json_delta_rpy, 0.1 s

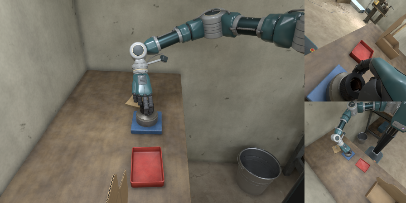R 552 -258 951, -1 -1 -100, -17 99 -1, 63, tips 15 8 124, 24 86 125, 7 86 125, -10 41 61, -21 39 57. Base. Camera 521 442 1486, 1 -81 -59, -100 -2 1

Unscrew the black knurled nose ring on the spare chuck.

{"arm": {"position": {"x": -0.2, "y": 0.1, "z": -0.7}, "rotation": {"roll": -0.1, "pitch": 0.1, "yaw": -10.8}, "grip": 0.65}}
